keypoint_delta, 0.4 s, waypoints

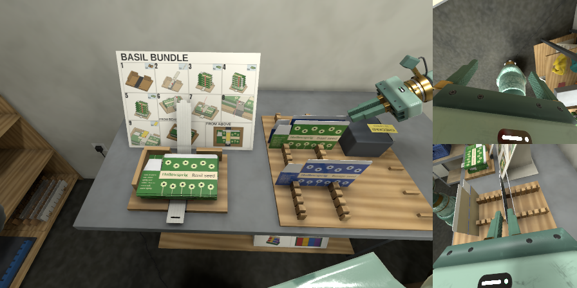R 384 375 420, -79 61 3, 3 -1 100, 13. L -630 437 13, 6 100 -4, 55 0 84, 110. Base. Head -15 50. Camera 538, 0 77 64, 100 0 0

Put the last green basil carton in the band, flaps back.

R499551500500500500500500500 L500500500 B500500500 E501500
